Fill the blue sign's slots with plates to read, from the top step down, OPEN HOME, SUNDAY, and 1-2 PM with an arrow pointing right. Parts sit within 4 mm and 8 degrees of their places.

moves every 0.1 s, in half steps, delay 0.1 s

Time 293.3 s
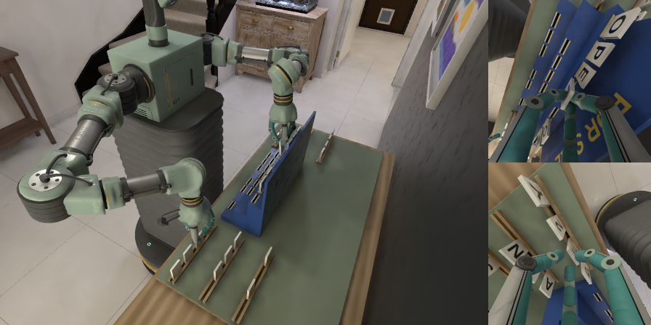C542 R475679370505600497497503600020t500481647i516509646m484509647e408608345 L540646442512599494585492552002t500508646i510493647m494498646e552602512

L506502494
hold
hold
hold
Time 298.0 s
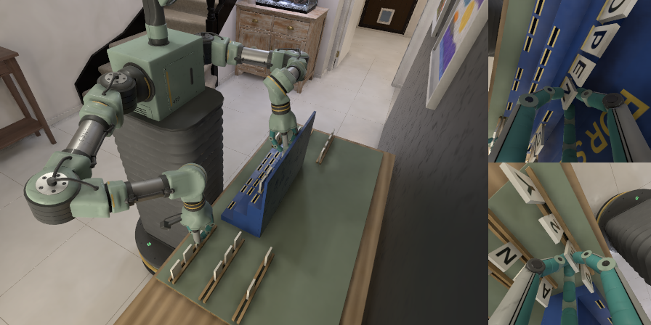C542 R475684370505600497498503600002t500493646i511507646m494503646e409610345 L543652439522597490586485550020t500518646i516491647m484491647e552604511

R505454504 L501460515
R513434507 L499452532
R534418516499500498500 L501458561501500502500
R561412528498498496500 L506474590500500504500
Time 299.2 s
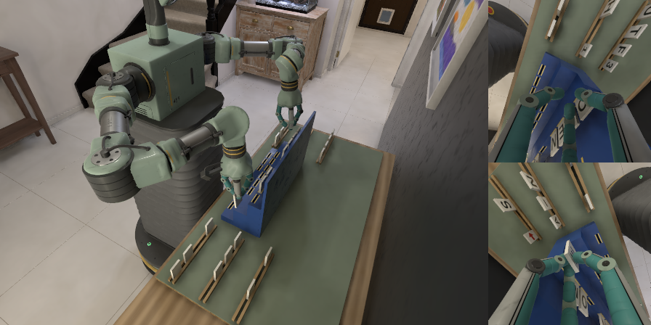C542 R505650388511599494498506600002t500493646i511507646m494503646e440597349 L553652480515599493586491551020t500518646i516491647m484491647e553604550

R555472522499500498500e558474528 L570554608505498509500
R539490509e536492517 L576556602505498509500
R522498499e521504509 L579558596504498507500
R512502496e512506505 L584558591504498507500
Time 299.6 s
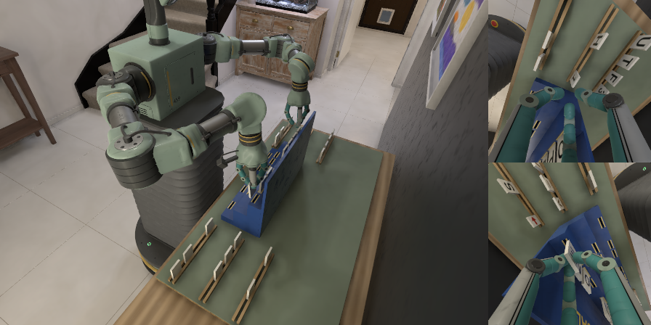C542 R514646392512599494498507600002t500493646i511507646m494503646e450592354 L564661497509599495586495552020t500518646i516491647m484491647e547608567

L582560583503500505500
L577558574503500505500
L565552560
L549546544
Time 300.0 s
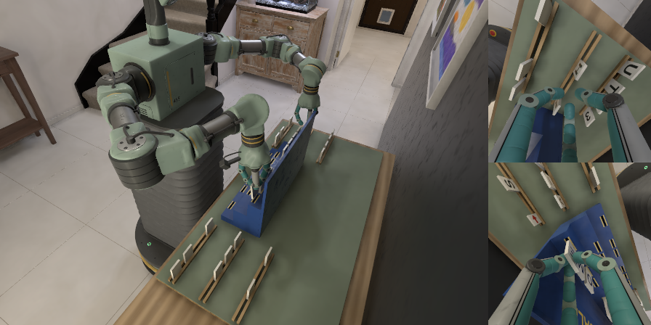C542 R516647392512599494498507600002t500493646i511507646m494503646e451593354 L577671510505600497586498552020t500518646i516491647m484491647e543611575

L531536528
L518526516
L507516508
L501508502
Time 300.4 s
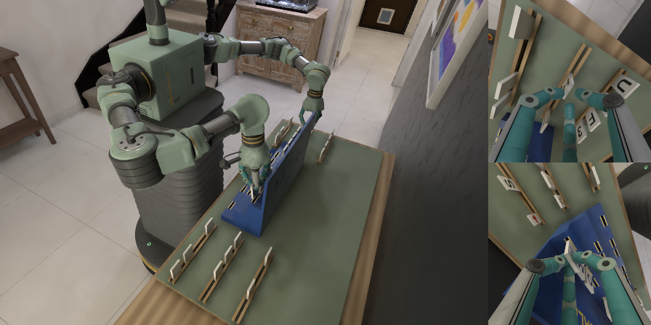C542 R516647392512599494498507600002t500493646i511507646m494503646e451593354 L583678515505600497585498552020t500518646i516491647m484491647e542614577

hold
hold
L497498499
hold
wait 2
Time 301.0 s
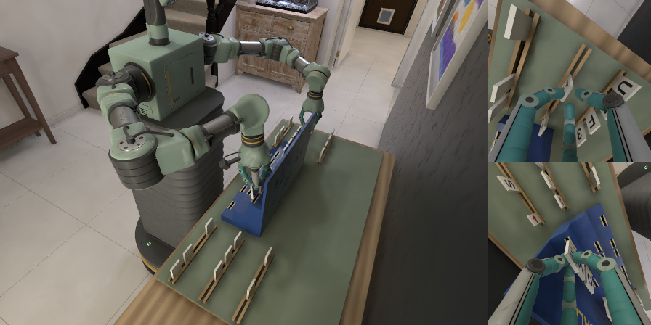C542 R516647392512599494498507600002t500493646i511507646m494503646e451593354 L583679515505600497585497552020t500518646i516491647m484491647e542614576

hold
hold
R496500497 L496496497
hold
hold
L496496497
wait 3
L497498499
R500500500495498503500 L497502499
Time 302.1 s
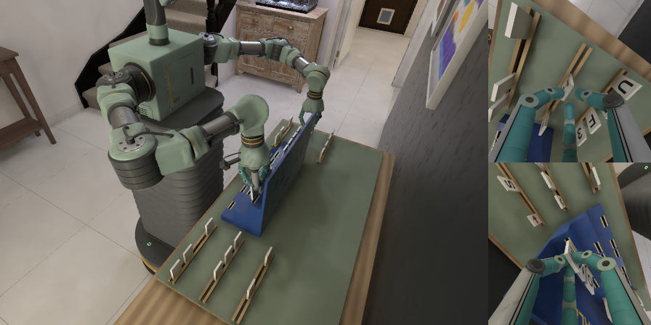C542 R515647391512599494498507600002t500493646i511507646m494503646e451593354 L583679515505600497585497552020t500518646i516491647m484491647e542614576

R502504499491498505500 L497506499
R503508501 L497510499501498502500
R501510502495498503500 L498512501
R498512501497498499500 L497514499
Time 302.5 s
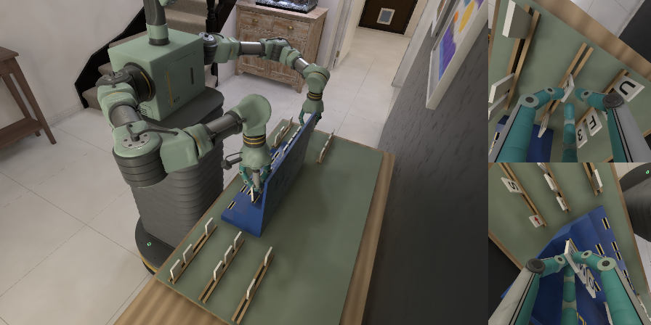C542 R516648391510599490497510599002t500493646i511507646m494503646e453592355 L583680515505600497585498552020t500518646i516491647m484491647e542615576

R497512499497498495500 L497512499
R499510498495500491500 L496512500502500499500
R501508497494500489500 L497512499
R501508497493500488500 L498510501
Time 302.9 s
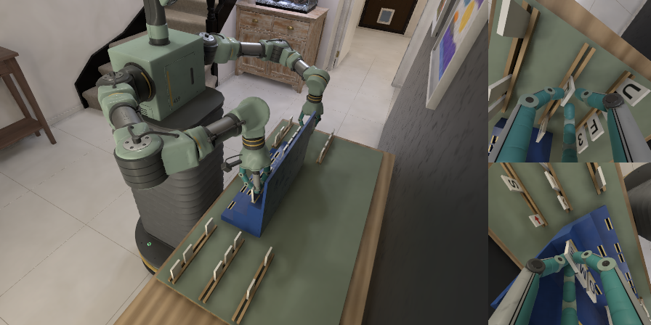C542 R516650391512599488496512599002t500493646i511507646m494503646e453593355 L583683515504600498585498552020t500518646i516491647m484491647e542616575

R503508496493500488500 L498506501
R501506497494500489500
L497498499
Ri483490490
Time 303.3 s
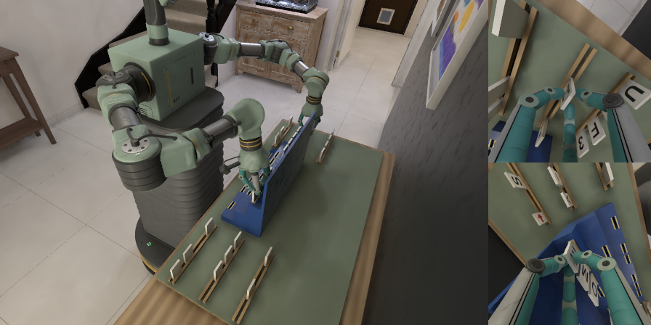C542 R517651391518597485497516599002t500493646i511507646m494502646e452595354 L583684515504600498585497552020t500518646i516491647m484491647e542617575

hold
hold
Rt500511494i484490491m513493491 Lt500496500i495503500m504503500
Rt500503497i491495495m505498495
Rt500493499i500500499m495504499 Lt500495500i495503499m504503500
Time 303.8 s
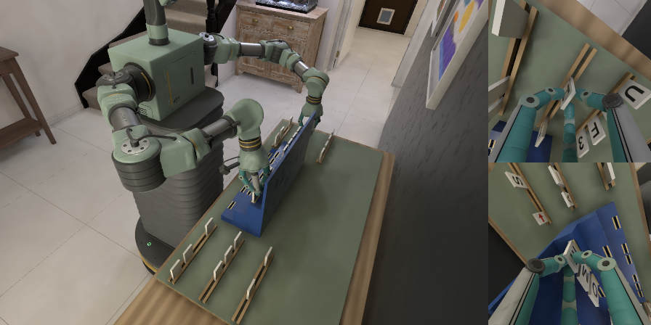C542 R517652391519597484497516599002t500493646i511507646m494502646e452595354 L583684515504600498585497552016t500516646i514492647m486492647e542617575

Rt500490501i504502501m491506501 Lt500495500i495503499m505502500
Rt500490501i505502501m491507502 Lt500495500i499501500m505502500
R498498501t500493501i504502501m492507502 Lt500501500m505502500
Rt500498500i502501500m497503501 Lm506503499
